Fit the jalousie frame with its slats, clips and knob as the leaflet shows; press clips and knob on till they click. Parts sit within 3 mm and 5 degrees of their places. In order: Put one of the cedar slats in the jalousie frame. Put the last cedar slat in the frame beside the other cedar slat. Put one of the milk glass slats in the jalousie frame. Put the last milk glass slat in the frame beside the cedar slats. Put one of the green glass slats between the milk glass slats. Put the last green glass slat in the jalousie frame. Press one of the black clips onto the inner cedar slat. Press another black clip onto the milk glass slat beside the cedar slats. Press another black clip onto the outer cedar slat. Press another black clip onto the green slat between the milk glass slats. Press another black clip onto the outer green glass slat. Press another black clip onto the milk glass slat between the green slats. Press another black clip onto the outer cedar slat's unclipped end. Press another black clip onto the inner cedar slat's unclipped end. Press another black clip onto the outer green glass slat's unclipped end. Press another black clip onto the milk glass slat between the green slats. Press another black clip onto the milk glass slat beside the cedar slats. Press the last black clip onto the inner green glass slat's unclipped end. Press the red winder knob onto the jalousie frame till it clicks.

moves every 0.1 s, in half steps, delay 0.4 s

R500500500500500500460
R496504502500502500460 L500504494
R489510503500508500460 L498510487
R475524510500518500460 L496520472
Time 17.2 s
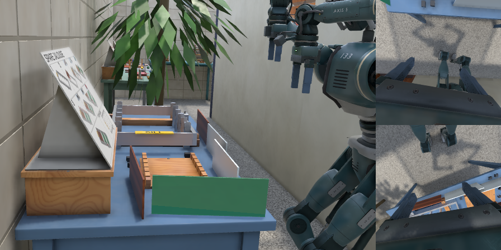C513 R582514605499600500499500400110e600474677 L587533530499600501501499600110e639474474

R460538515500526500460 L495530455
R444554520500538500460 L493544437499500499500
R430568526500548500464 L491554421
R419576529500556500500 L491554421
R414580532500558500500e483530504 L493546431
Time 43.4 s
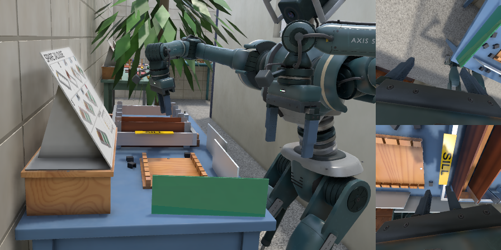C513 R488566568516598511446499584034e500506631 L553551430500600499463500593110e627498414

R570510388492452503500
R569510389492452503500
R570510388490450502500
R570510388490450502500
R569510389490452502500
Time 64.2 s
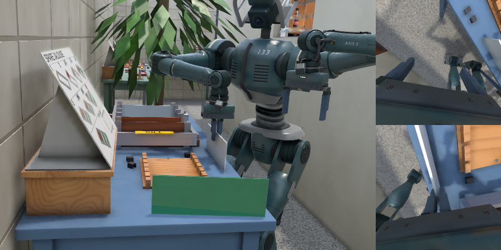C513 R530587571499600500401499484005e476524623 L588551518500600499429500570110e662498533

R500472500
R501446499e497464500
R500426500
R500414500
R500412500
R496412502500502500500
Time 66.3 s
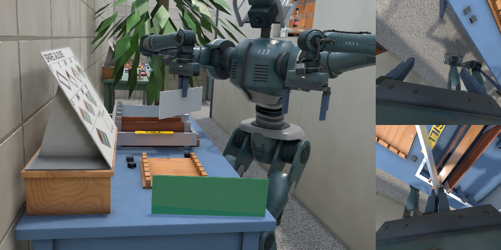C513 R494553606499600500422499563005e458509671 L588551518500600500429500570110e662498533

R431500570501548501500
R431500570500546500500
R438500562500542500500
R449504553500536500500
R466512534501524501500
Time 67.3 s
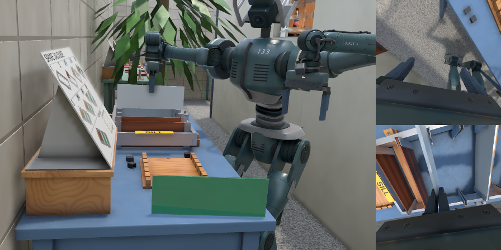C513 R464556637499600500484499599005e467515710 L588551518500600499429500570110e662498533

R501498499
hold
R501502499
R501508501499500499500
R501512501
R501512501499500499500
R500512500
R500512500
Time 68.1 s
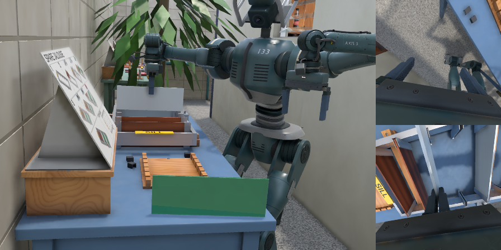C513 R464558637499600500484499599005e467516711 L588551518500600499429500570110e662498533

R500508500
hold
hold
hold
R500508500
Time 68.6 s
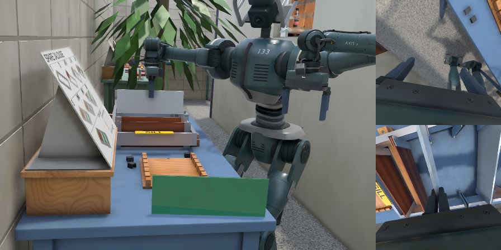C513 R464561637500600500484500599005e467516712 L588551518500600499429500570110e662498533

R500524500
R501544499
R503558500
R500566500
R500564500
R500554500
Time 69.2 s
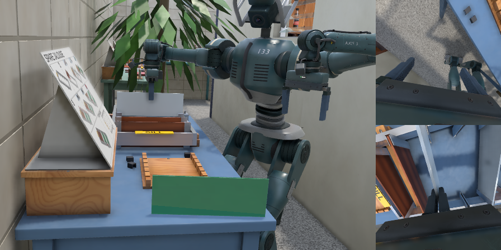C513 R464566637500600500484500599005e467518712 L588551518500600499429500570110e662498533

R501538499
R500526500
R500516500
R500508500
hold
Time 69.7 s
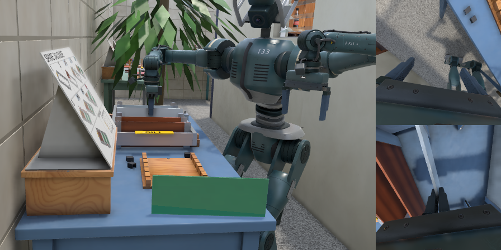C513 R464581637500600500484500599005e468520712 L588551518500600499429500570110e662498533

hold
R500502500500500500510
R500502500500500500515
R500500500
hold
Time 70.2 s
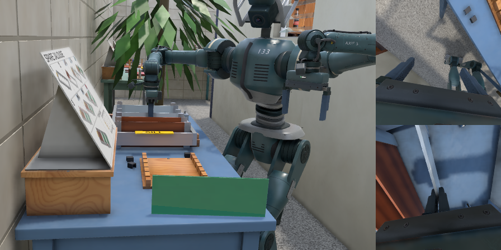C513 R464585637500600500484500599005e467521712 L588551518500600499429500570110e662498533

hold
R500498500
R500490500
R500478500
R500454500
R492432500500496500514e501480501 Le500500500
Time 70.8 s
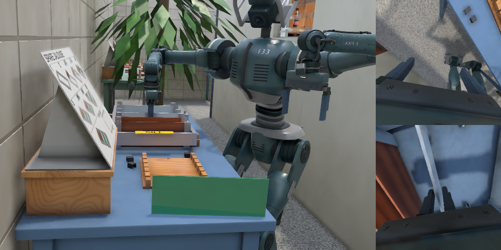C513 R464585637500600500484500599020e467521712 L588551518500600500429500570110e662498533

R469422499500482500500
R442428496500466500500
R415456493500450500500
R393486489500438500500
R385508490501432501500
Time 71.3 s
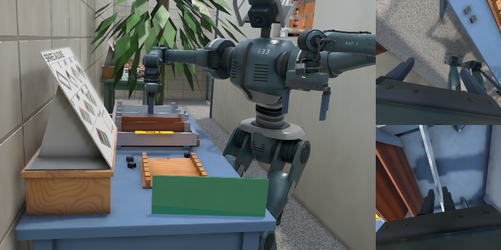C513 R463573637500600500481500598026e467518712 L588551518500600499429500570110e662498533

R385516490500432503500
R384518491499432501500
R384518491499432501500
R385516490499432504500e480496436
R391516489499436504500
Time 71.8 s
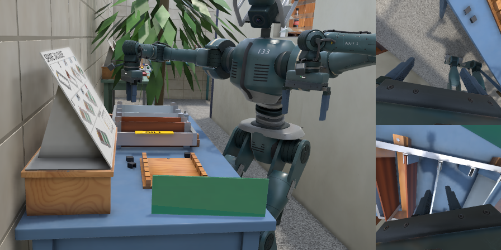C513 R437566635500600500435500576034e463517704 L588551518500600499429500570110e662498533

R403514493500444503500
R423514495500456503500
R447510495500470503500
R467506497500482503500
R483504498500490503500
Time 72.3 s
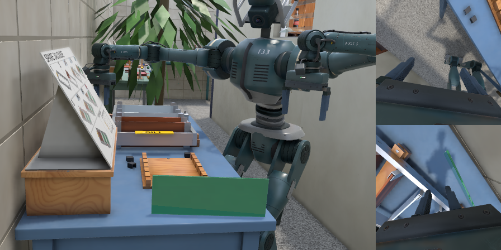C513 R408570633500600500403501525034e458517686 L588551518500600499429500570110e662498533

hold
hold
hold
R501504511
R503508527
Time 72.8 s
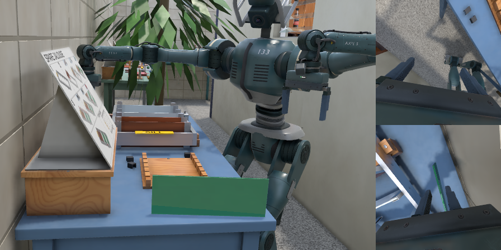C513 R398572632500600499400500505034e457518678 L588551518500600499429500570110e662498533

R502514551
R503520568
R504524579
R505528578
R504538552
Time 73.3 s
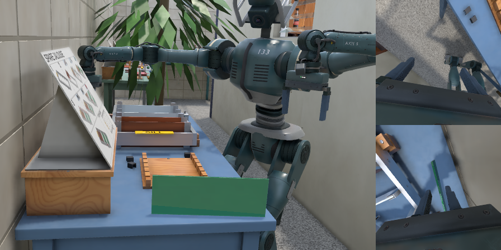C513 R398573635499600500400499505034e458518681 L588551518500600500429500570110e662498533

R501546523
R500542506
R500528503503500500466
R500514500
R500504500500500500500
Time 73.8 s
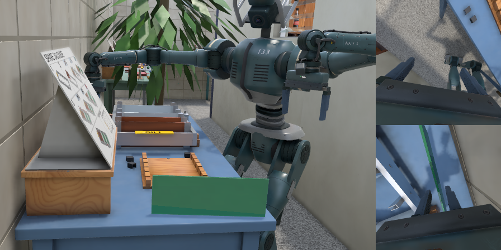C513 R399583653499600500400499505034e461522696 L588551518500600499429500570110e662498533

R500500500
hold
hold
hold
hold
